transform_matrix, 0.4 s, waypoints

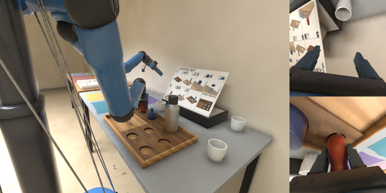R 492 208 863, 35 35 -87, -71 71 0, 47. L 769 358 1072, 61 -43 -67, 58 82 0, 89. Base. Camera -14 -579 1233, 53 80 -30, 84 -55 2
right matrix: -0.614 -0.706 0.354 0.492 -0.614 0.709 0.348 0.208 -0.497 -0.003 -0.868 0.863; gripper: 0.047
left matrix: -0.547 0.575 0.608 0.769 0.384 0.818 -0.428 0.358 -0.743 -0.001 -0.669 1.072; gripper: 0.089
base: 0.000 0.000 0.000

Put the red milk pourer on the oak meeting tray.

right matrix: -0.614 -0.705 0.355 0.492 -0.613 0.709 0.349 0.207 -0.498 -0.004 -0.867 0.852; gripper: 0.041
left matrix: -0.553 0.571 0.607 0.768 0.381 0.821 -0.425 0.358 -0.741 -0.004 -0.671 1.072
